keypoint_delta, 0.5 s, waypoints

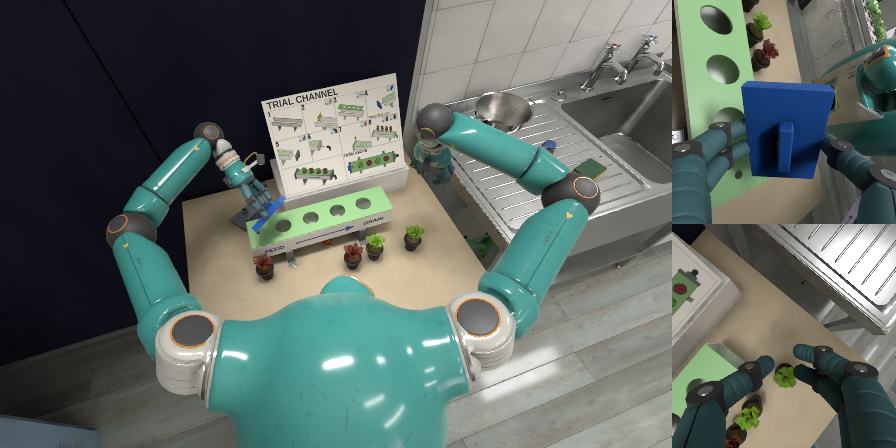R 244 669 641, 21 95 24, 87 -7 -49, 18, tips 0 -18 145, 12 17 146, -12 17 146. L -203 707 561, 56 66 -50, 3 -62 -78, 64, tips 0 42 145, 12 -40 147, -12 -40 146. Base. Camera 933, -2 81 59, 100 2 0

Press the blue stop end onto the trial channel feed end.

R500500500504500498496500502t500500500i500499500m500500500 L381564451575414557564431491t500455483i500537490m500538489
